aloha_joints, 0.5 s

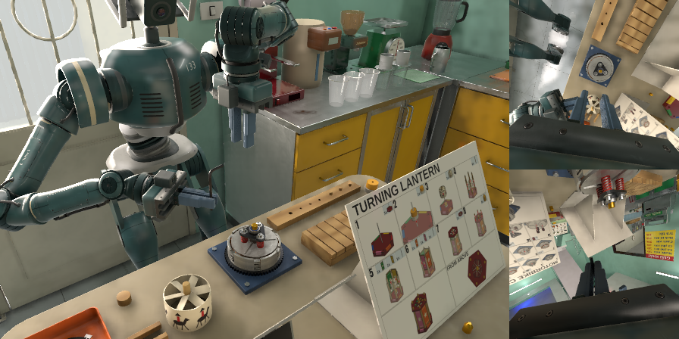R joints 18 46 -30 128 -155 25 -153, 494 -109 1011, 78 62 -2, -62 78 1, 4. L joints 124 -2 -107 55 -53 97 154, 495 -30 1129, 0 1 -100, 98 18 0, 24. Torso joints 348. Base. Camera 1049 -415 1456, -69 52 -51, 60 80 1
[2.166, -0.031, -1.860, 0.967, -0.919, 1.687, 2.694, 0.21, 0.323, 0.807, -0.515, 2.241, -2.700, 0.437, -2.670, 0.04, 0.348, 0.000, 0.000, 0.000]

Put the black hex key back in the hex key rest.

[2.215, 0.148, -1.897, 1.129, -0.912, 1.678, 2.659, 0.21, 0.611, 1.067, -0.591, 2.145, -2.080, 0.799, -2.618, 0.00, 0.349, 0.000, 0.000, 0.000]
